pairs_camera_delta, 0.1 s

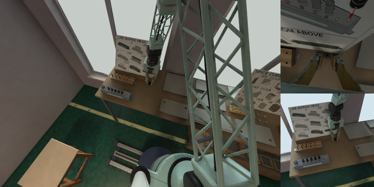R 92 -110 968, 0 54 84, 95 26 -17, 29. Base. Camera 781, 0 -55 -84

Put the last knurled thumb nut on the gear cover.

position x=+0 y=-7 z=-9 rotation rx=+0.1 ry=+0.0 rz=+0.0 grip=-29 | base forward=+0 left=+0 turn_left=+0.0
